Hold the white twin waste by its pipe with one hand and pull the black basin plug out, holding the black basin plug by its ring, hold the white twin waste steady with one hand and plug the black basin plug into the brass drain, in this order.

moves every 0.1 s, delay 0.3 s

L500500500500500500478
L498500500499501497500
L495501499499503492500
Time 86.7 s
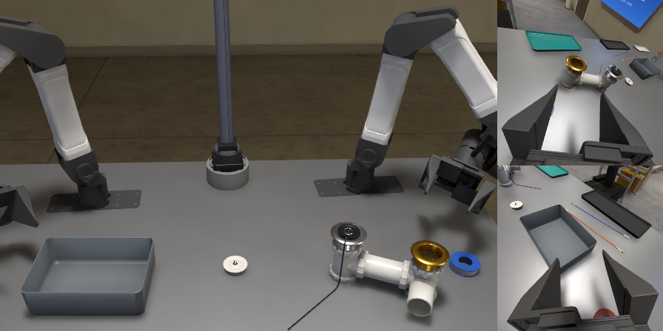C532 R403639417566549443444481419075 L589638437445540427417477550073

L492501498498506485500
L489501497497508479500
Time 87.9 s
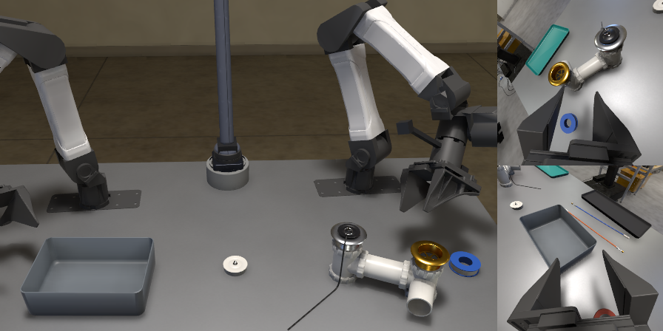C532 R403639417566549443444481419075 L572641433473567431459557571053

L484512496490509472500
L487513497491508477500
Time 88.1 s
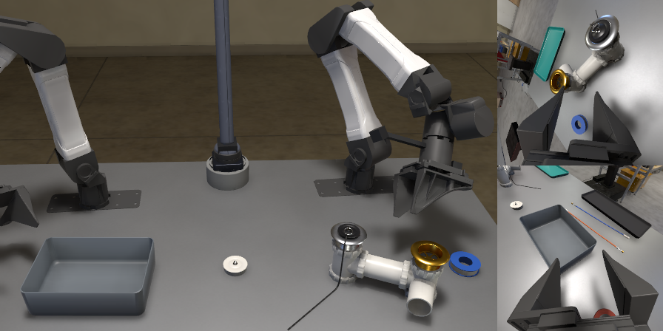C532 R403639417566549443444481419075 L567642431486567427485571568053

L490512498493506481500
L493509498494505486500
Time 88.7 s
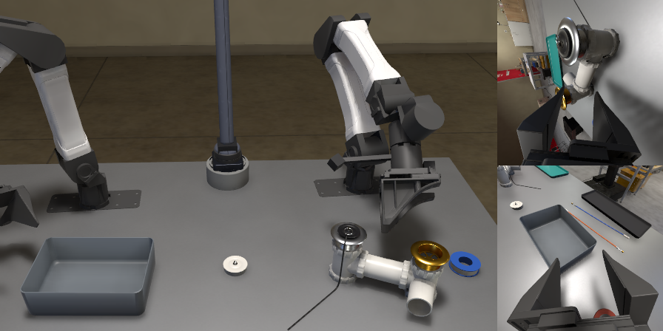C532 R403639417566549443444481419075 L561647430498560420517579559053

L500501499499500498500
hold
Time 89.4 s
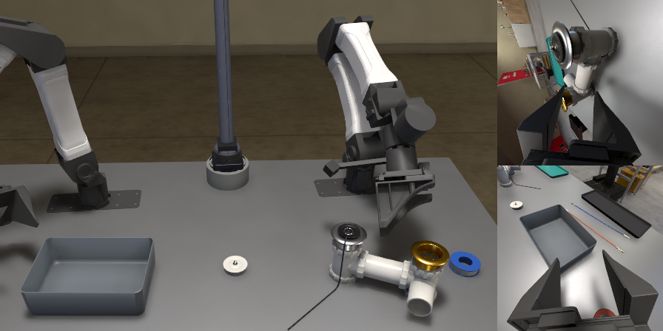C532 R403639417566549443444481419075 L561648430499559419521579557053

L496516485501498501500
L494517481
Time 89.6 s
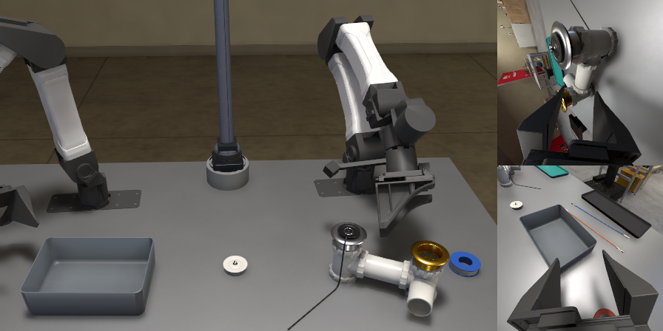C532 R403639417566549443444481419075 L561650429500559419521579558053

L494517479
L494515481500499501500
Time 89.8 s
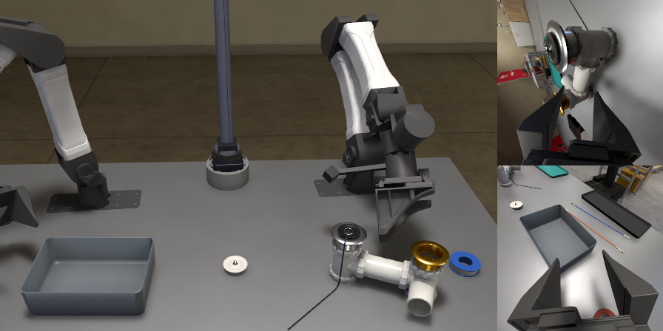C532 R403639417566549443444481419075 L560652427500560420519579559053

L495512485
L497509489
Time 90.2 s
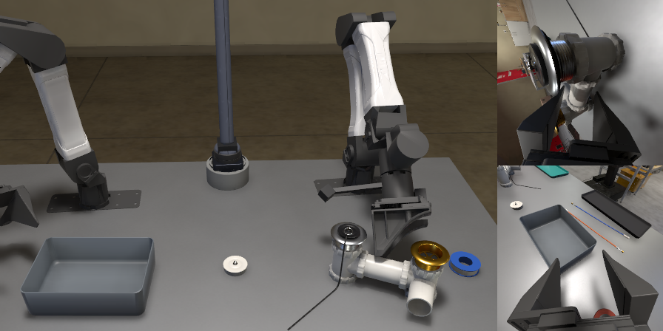C532 R403639417566549443444481419075 L557659419500560420518578559053

hold
hold
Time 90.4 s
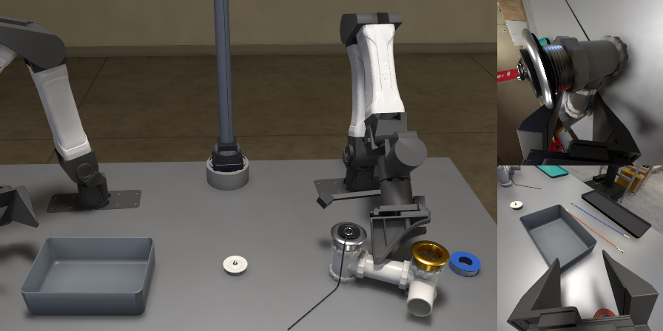C532 R403639417566549443444481419075 L557661418500561420518578560053

hold
L500499498499499500460
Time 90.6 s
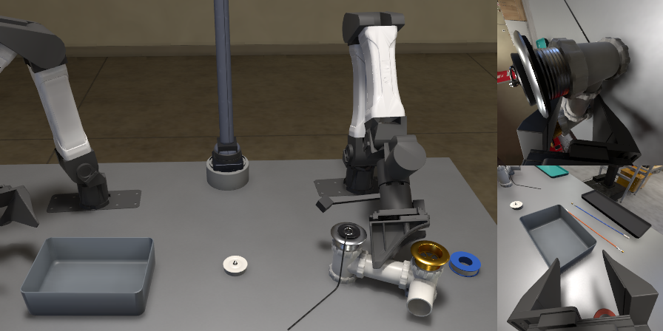C532 R403639417566549443444481419075 L557661418500561420518578560053

L501499498499499500460
L501499498499499500460
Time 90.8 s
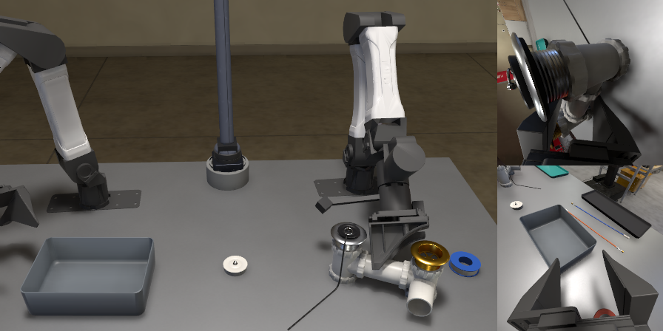C532 R403639417566549443444481419075 L556661418500561420518578560053

L500498498499500500490
L500498498499500500490
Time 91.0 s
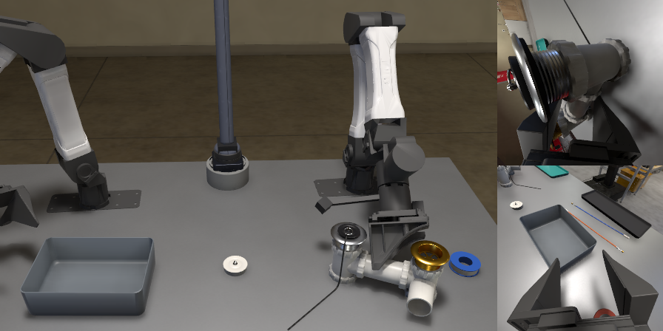C532 R403639417566549443444481419075 L557662417500561420518578560039

L500498498499499500490
hold
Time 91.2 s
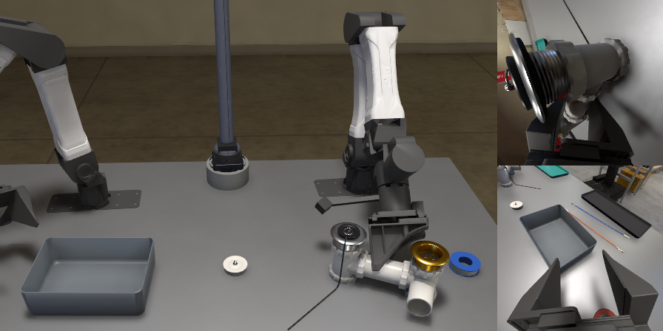C532 R403639417566549443444481419075 L556662417500561420518578560039

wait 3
L501497499499501500500
L501496499499503500500
L499495499499506500500
L499495499499509500500
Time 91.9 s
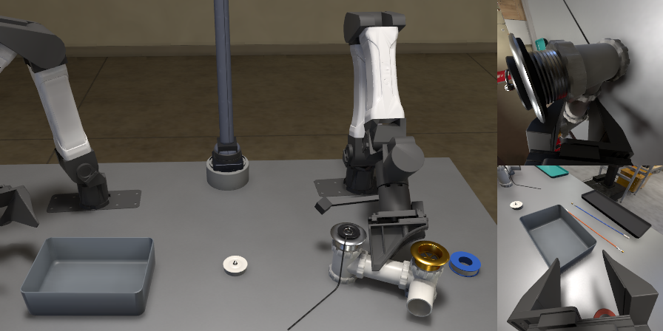C532 R403639417566549443444481419075 L557661417501561420518578560039

L498496498498512501500
L498496498498515501500
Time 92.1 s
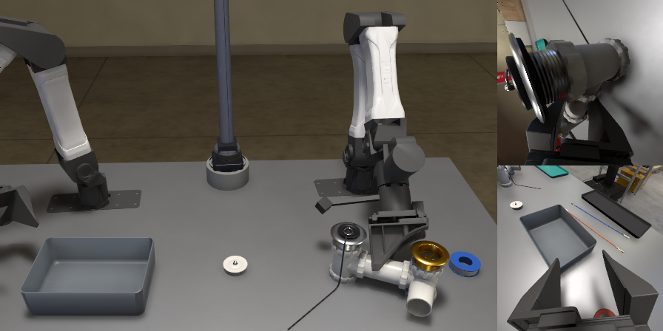C532 R403639417566549443444481419075 L557661418498561421520578560039

L498496498498515501500
L498496499498513501500
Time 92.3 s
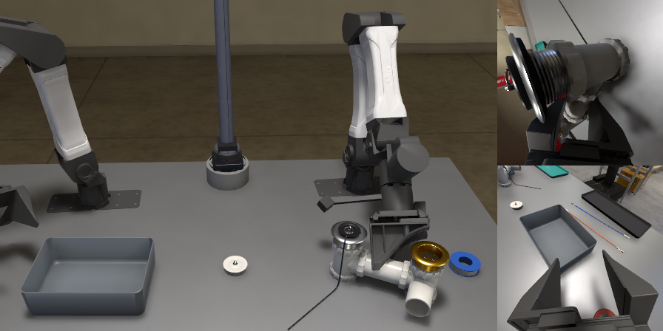C532 R403639417566549443444481419075 L557661418495562421523577559039

L498496499498510501500
L498497498498508501500
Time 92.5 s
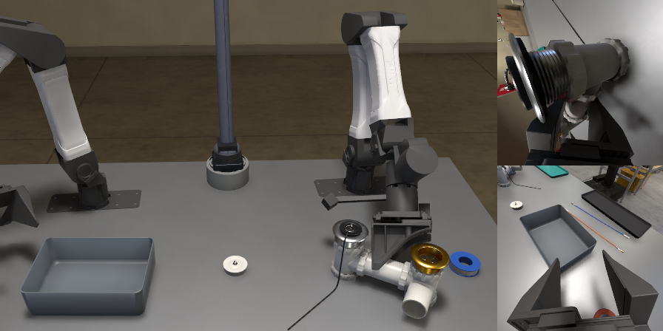C532 R403639417566549443444481419075 L557661418488562422528577557039

L498497498498506501500
L497498499498505501500
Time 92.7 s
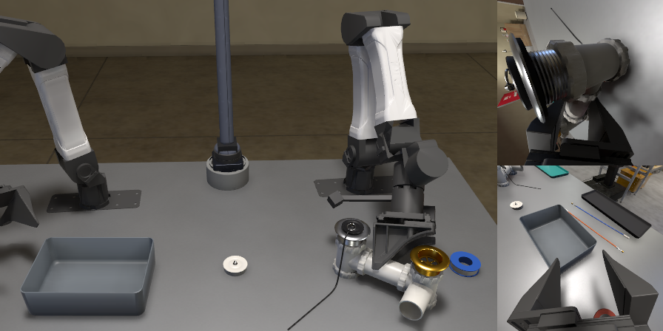C532 R403639417566549443444481419075 L557662418481562424533577554039

hold
hold
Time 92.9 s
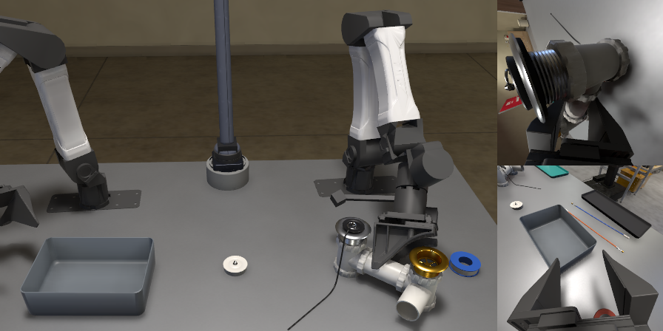C532 R403639417566549443444481419075 L557662418479561424534578553039

L498498499499502500514
hold
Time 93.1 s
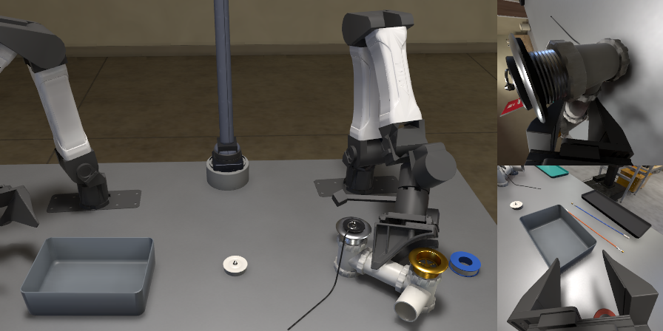C532 R403639417566549443444481419075 L557662418477561424535578552039

hold
hold
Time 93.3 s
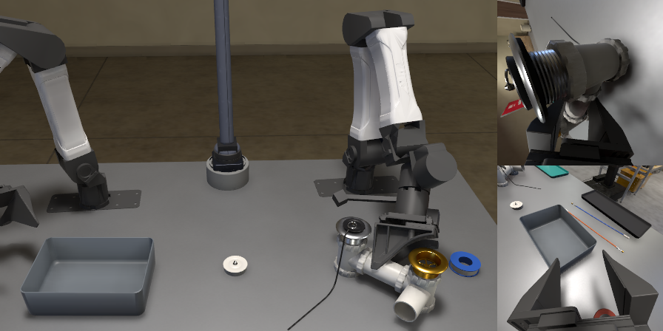C532 R403639417566549443444481419075 L557662418477561424535578552050

L499498500
L500496502
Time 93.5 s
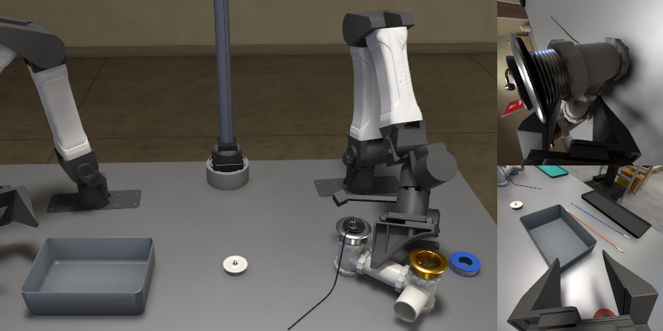C532 R403639417566549443444481419075 L557661418477561424535578552053

L502494504
L505490508
L509486512
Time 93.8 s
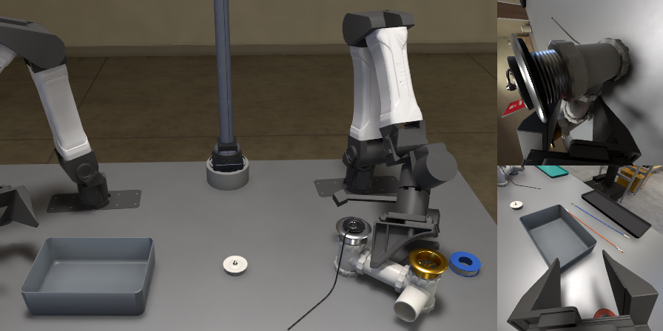C532 R403639417566549443444481419075 L557661418477560424535578551053

L513480517
L516473520
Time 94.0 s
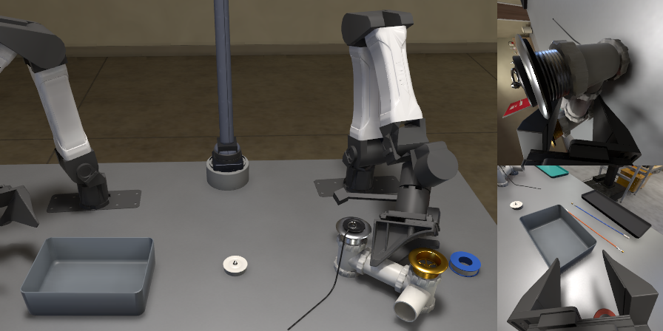C532 R403639417566549443444481419075 L557660419476560424535578551053

L516469521
L515468520
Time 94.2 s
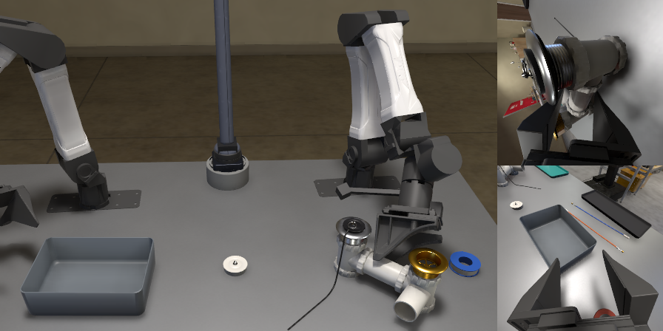C532 R403639417566549443444481419075 L560657421476560424536578551053

L511472516
L507479511
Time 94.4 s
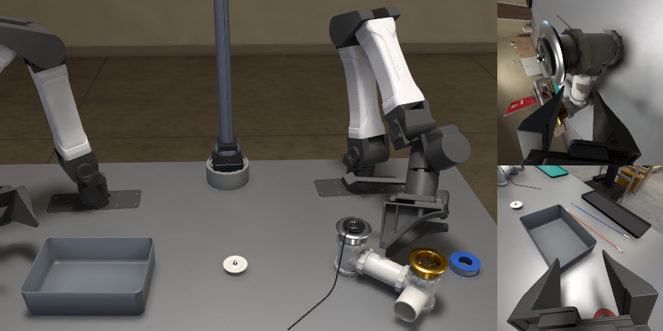C532 R403639417566549443444481419075 L564650426477560424536578551053

L503488506
hold
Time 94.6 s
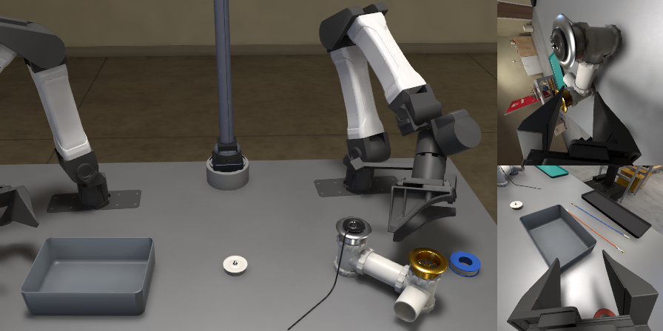C532 R403639417566549443444481419075 L566646428477560424536578551053

hold
hold
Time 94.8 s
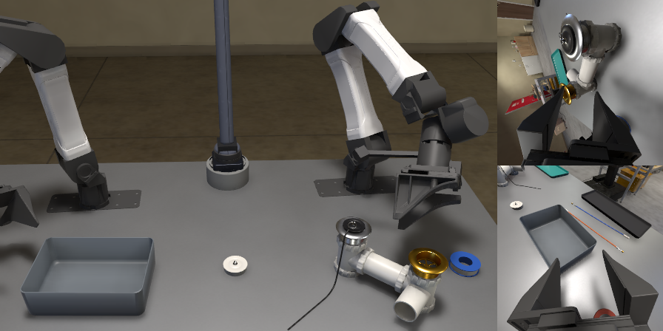C532 R403639417566549443444481419075 L567643430477560424536578551053

R508498497498496500478 L497498501499503499471
R517496493495491501500 L495498501499505496500
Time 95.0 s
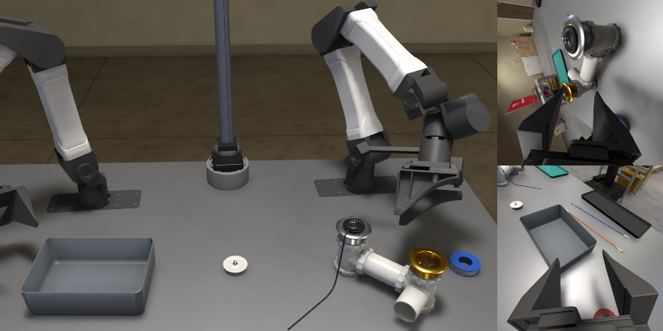C532 R403639417566549443444481419075 L567642430477561424535578551053

R528490488491486502500 L493497500498508493500
R537485482488481503500 L492496499498511491500
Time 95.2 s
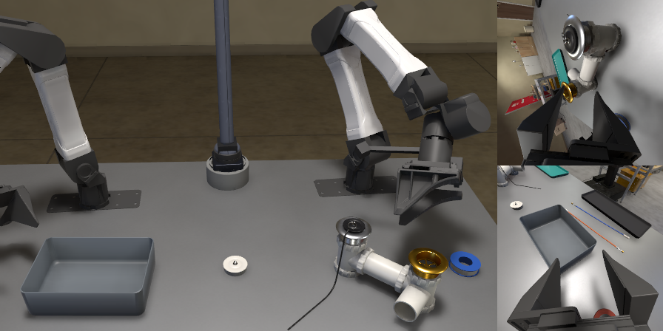C532 R403639416567549444445481418073 L567642431476560424536578551044

R547479478484476504500 L492494498497513488500
R556474475481472504500 L491492497497515486500
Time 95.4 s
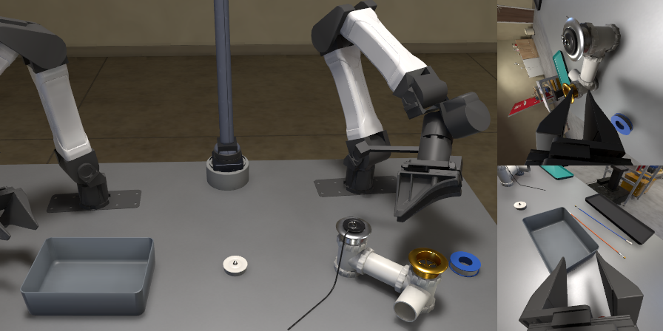C532 R408638414571547448453477415053 L566641430475561424542577548024

R561476475480470503500 L491491496496515485500
R564482476480470502500 L491491496496515485500
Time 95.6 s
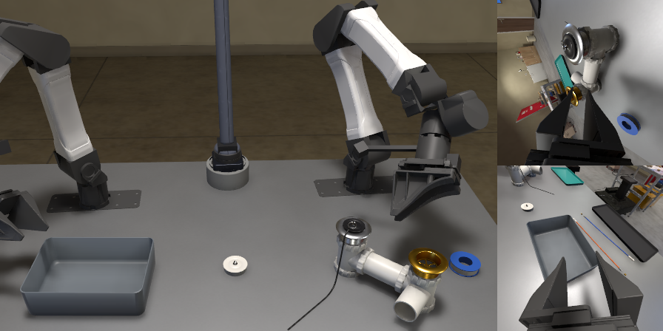C532 R416634411577545455467468411053 L564640430473561425551575543024

R567490477480471502500 L491492496496516484500
R569497480481472501500 L492493497497516485500
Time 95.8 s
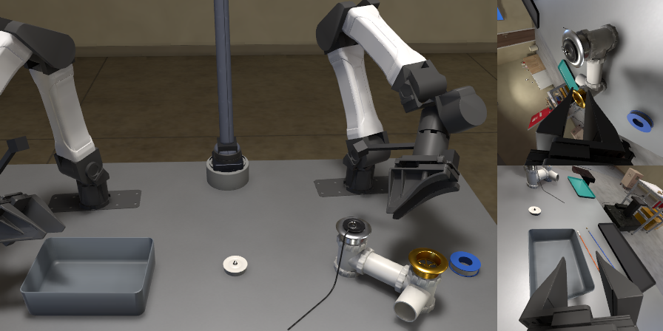C532 R430629405585541468490453412053 L562638429471562427564569533024

R570503482481473499500 L492494497497515485500
R571506484482475499500 L492495497497515486500
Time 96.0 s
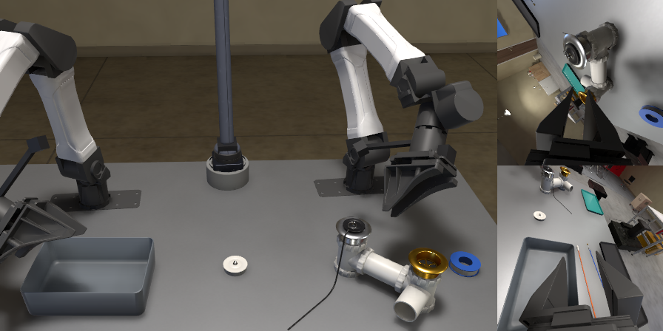C532 R440628402589540477503445417053 L560637428470562428571565526024

R571509487482477498500 L493496498496514486500
R571511490482478498500 L492497499496515487500
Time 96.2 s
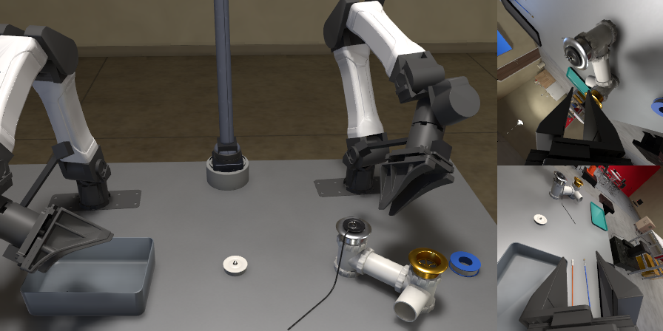C532 R456628397592537491520432429053 L558635428468564430581556515024

R571512493482479498500 L492497498497515487500
R571513495481481498500 L491497498497515487500
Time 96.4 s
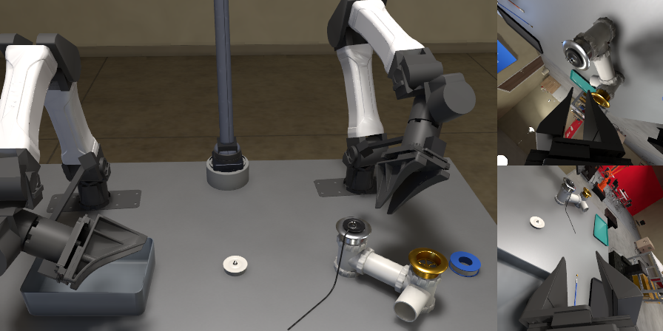C532 R469630395593536501530424442053 L557634427467565431587549505024

R571515497480483498500 L491497498496515487500
R571515499481484497500 L491497499496515487500
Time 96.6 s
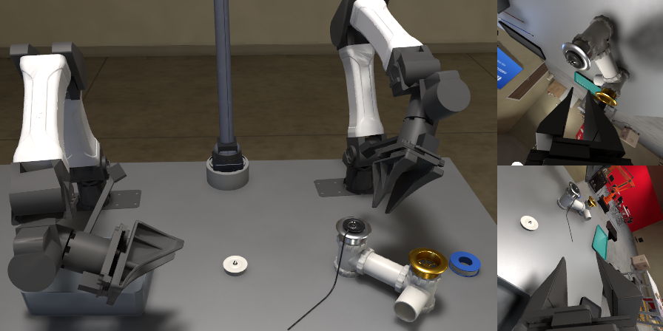C532 R479632394593535508534419452053 L556634427466566433590544498024

R571515500481485497500 L491497498496515487500
R571514502481487497500 L491498499496515488500
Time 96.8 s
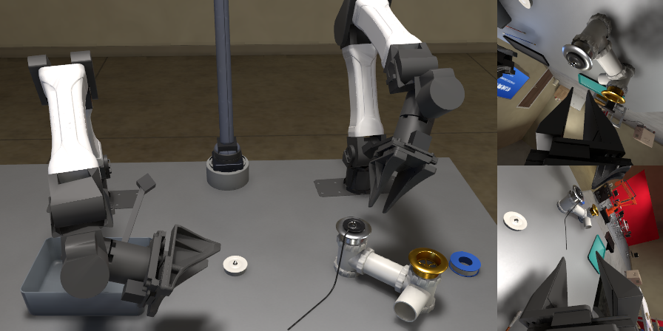C532 R492634394593535514538413468053 L554633426465567434592537488024

R571516504481488497500 L491498499496515488500
R570518506480489497500 L490497499496515489500
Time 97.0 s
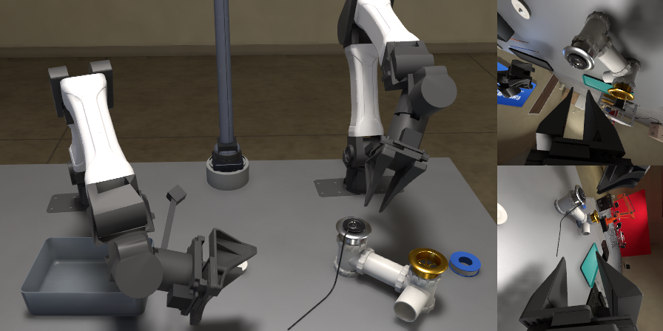C532 R505637394592535520538409483053 L552633426464568436593528478024

R564520509481490497500 L491497499497514490500
R557520511482492496500 L491497500497513490500
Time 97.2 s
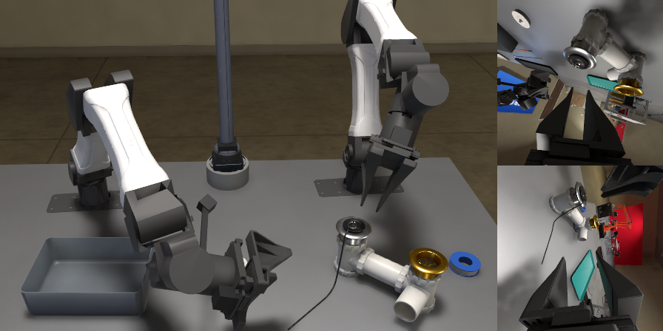C532 R518639395591535523537407497053 L550632426463569438592521468024

R549518511484493496500 L492498500497511491500
R541516510486495497500 L493498500497509493500
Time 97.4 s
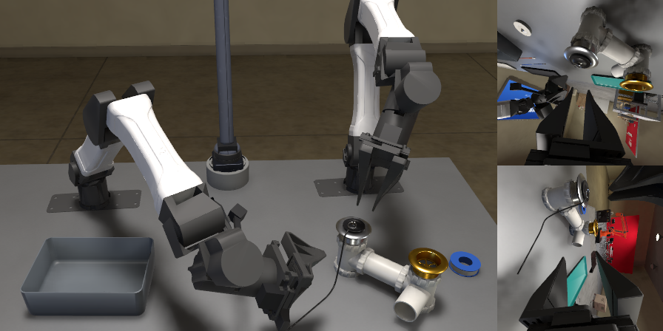C532 R533644397589537525535407513053 L548631425461570440589513457024

R532511508488496497500 L495498500498507495500
R525507506491497497500 L496498501499506496500
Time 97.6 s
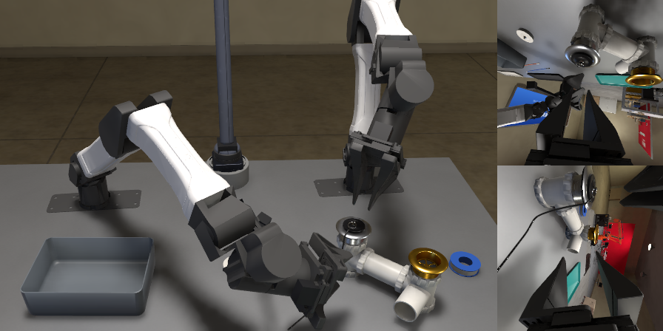C532 R540646399589537526532408520053 L546631425461571441587508452024

R517504504494498497500 L498498501499504496500
R512501502495499497500 L499499500499503497500
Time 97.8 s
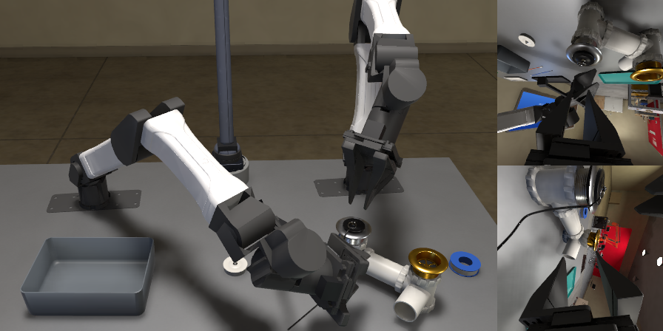C532 R547648401589538526530409528053 L545630425460571442585504447024

R507502500
R504503499498500500500 L500500500
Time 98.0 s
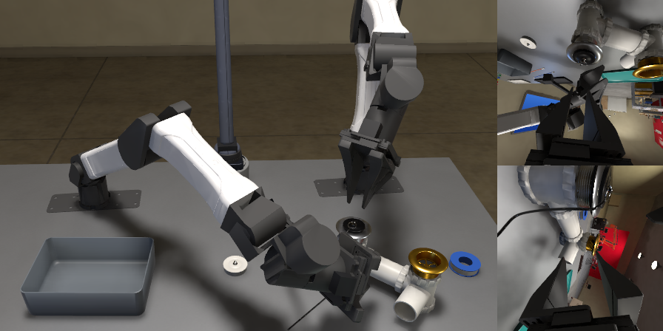C532 R550648402589537526528410532053 L544630425460571443583502444024

hold
R501501500
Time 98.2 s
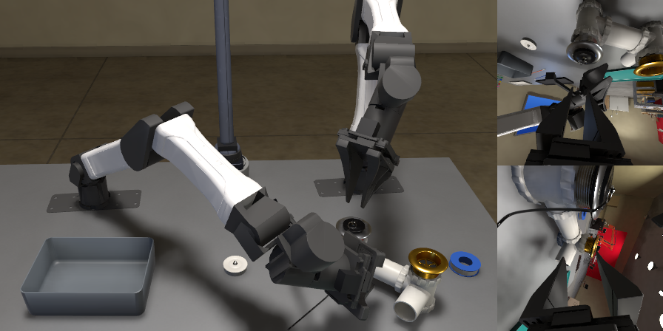C532 R551649403590536526527410533053 L544630425460571443583501444024

hold
R501502500499500500500
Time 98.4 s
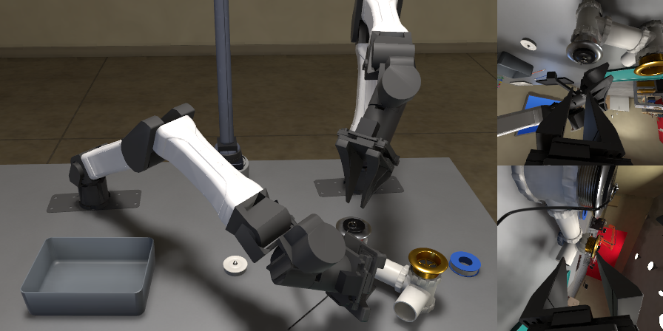C532 R552649402590536525527410534053 L544630425460571443583501444024

R501502500
R502507503501499501500 L501502501
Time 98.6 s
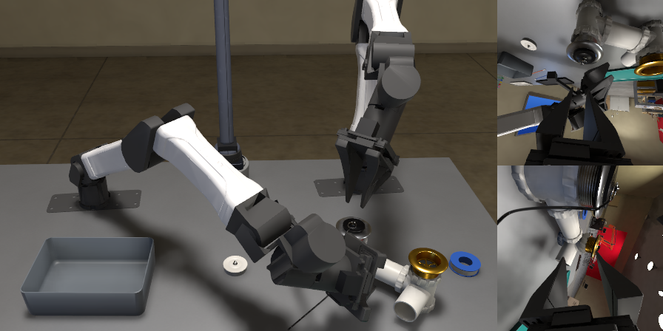C532 R552649403590536525527410534053 L544630425460571443582501443024

R505515508504498502500 L501505501501501500500
R510521515506497503500 L500511502501502501500
R514524521506497503500 L499514503501503502500
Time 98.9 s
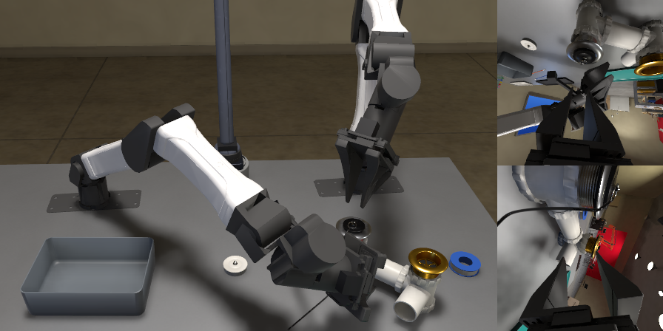C532 R552650403589537526527410534053 L544630425460571443583501444024

R516520523505498501500 L499515502
R515519522 L499512501
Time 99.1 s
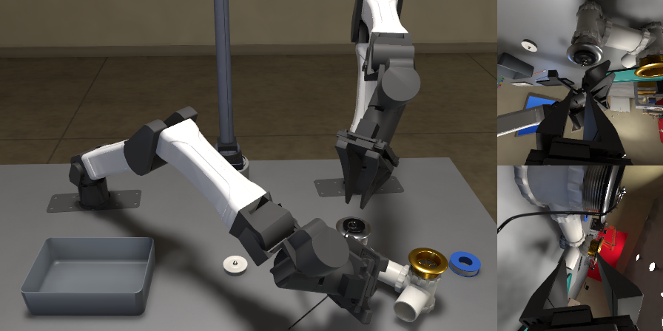C532 R554654405588538529529409531053 L544632426459572444582502443024

R513516518502500501500 L500510500499501501500
R510515514 L500507499
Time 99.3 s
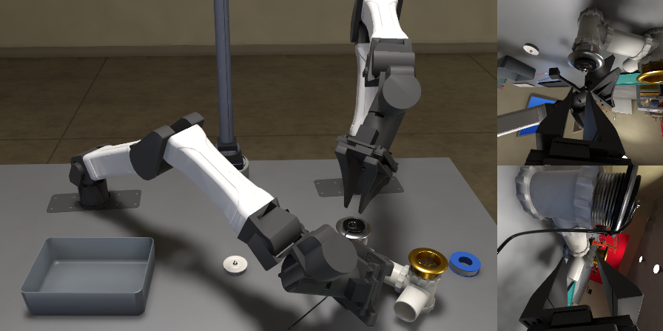C532 R557656410587537531529409529053 L544635427458572445581504442024

R506513510 L499505499
R504507506
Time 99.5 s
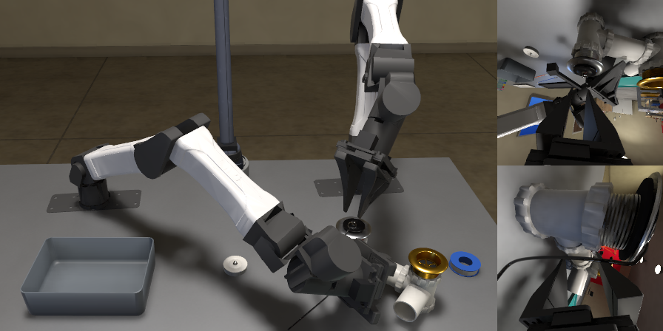C532 R560659414588536532528408528053 L544637427457572445581504442024

hold
hold
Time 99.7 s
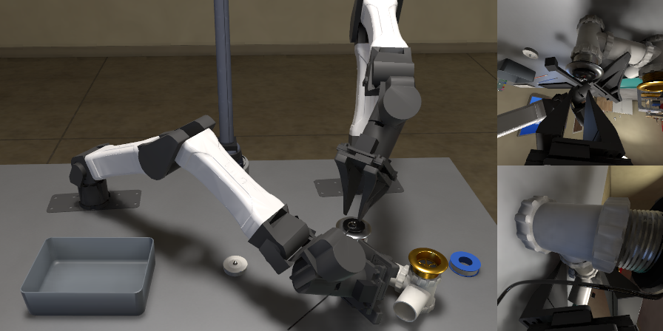C532 R560660415587537532529408528053 L544638427457572445581504442024

hold
R501501500
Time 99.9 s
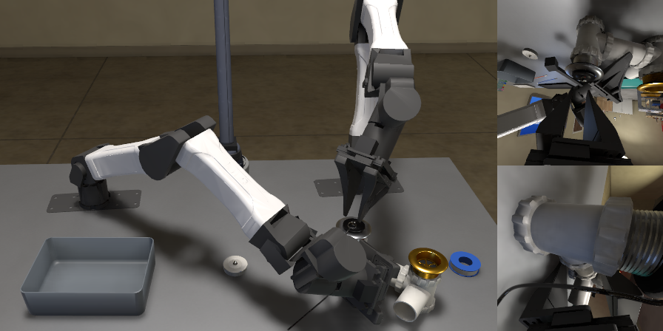C532 R561661416587537532529408527053 L544638427457572445581504442024

R501501500
R501501500500501500460
